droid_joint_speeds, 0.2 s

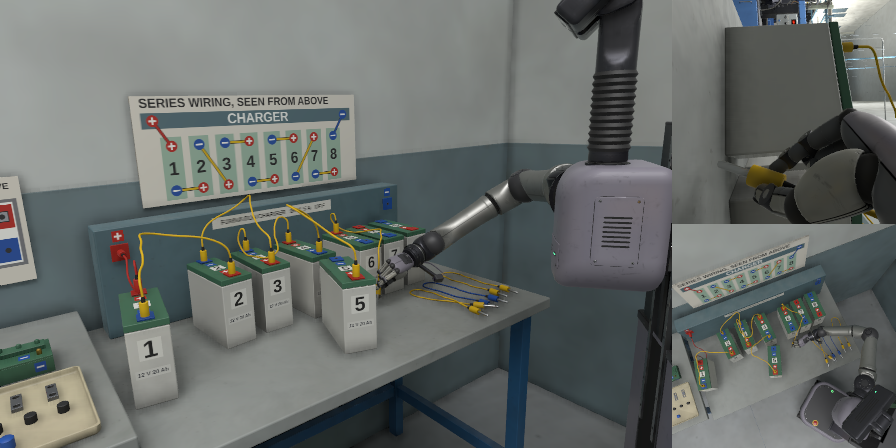R joints 75 77 73 96 14 -31 -162, 511 -222 59, 67 27 -69, 9 89 44, 3, tips 13 30 104, 13 52 105, 5 38 53, -8 36 47. Torso joints 701. Base. Camera 244 927 503, 31 -92 -22, -95 -31 -4

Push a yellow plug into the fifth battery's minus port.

[0.24, 0.13, -0.08, 0.28, -0.32, 0.19, 0.30, 1.00, 0.000, 0.000, 0.000, 0.000, 0.000, 0.000, 0.000, 0.000, 0.000, 0.000, 0.000, 0.000, 0.000, 0.000, 0.000, 0.00]
